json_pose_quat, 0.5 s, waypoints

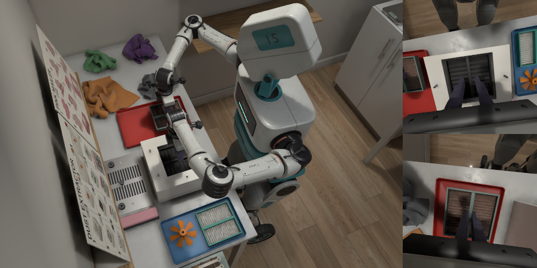R 397 -276 57, -1 0 -100, -7 100 0, 9. L 406 0 134, -1 0 -100, -9 100 0, 32. Base. Camera 541 709 1386, -17 -52 -84, -96 26 3
{"right": {"position": [0.397, -0.276, 0.057], "rotation": [0.003, 0.036, -0.999, -0.001], "gripper": 0.009}, "left": {"position": [0.406, 0.000, 0.134], "rotation": [0.003, 0.046, -0.999, -0.001], "gripper": 0.032}, "base": [0.000, 0.000, 0.000]}

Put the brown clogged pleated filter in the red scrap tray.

{"right": {"position": [0.398, -0.276, 0.025], "rotation": [0.001, 0.035, -0.999, -0.002], "gripper": 0.000}}
